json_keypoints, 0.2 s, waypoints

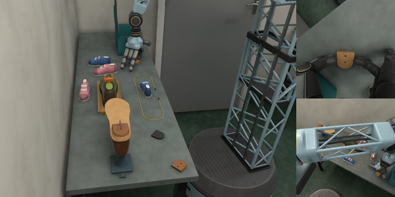R 499 -493 4, 0 1 -100, 69 72 0, 43, tips 0 -35 158, 30 119 162, 0 31 159, -30 119 162. Camera 965 1056 818, -28 -78 -56, -95 32 4
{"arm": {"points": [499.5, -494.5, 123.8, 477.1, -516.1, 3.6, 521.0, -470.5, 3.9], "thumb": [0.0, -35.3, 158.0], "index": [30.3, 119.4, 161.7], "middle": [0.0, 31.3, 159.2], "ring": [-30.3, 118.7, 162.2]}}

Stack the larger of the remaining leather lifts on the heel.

{"arm": {"points": [498.9, -494.6, 125.2, 481.1, -510.7, 5.1, 514.6, -476.1, 5.2], "thumb": [0.0, -28.1, 155.9], "index": [30.3, 109.3, 169.6], "middle": [0.0, 20.6, 156.3], "ring": [-30.3, 108.9, 169.0]}}
